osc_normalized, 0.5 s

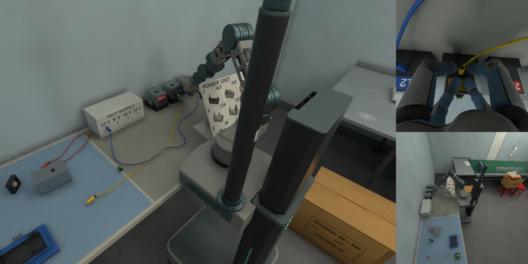R 616 -257 68, 67 7 -74, 43 77 47, 24, tips 0 -26 158, 26 0 158, 0 17 155, -14 0 154. Base. Camera -248 555 735, 51 -59 -63, -73 -68 5

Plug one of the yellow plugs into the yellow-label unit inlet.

[-0.105, -0.002, 0.275, 0.013, 0.111, 0.008, 0.58, 0.000, 0.014, -0.004, -0.023, 0.000, -0.006, 0.000, 0.010, 0.005, -0.048, 0.000, 0.013, 0.002, 0.000, 0.001]
